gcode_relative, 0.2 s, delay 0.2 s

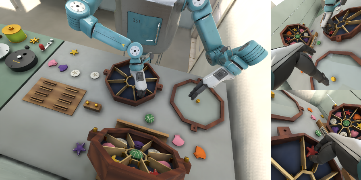R 511 83 31, 0 0 -100, 89 45 0, 11, tips 16 28 124, 15 65 126, 7 43 67. L 480 354 132, 0 0 -100, -71 71 0, 96, tips 15 12 123, 21 -106 124, 4 -106 125. Base. Camera 886 115 629, -54 -8 -84, -26 96 7

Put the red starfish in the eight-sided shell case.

T1 G91 G1 X0.0 Y0.0 Z0.0 A0.0 B0.0 C0.0 S0.0
T1 M100 (thumb) 0.3 -2.4 1.1
T1 M100 (index) 0.5 2.6 1.1
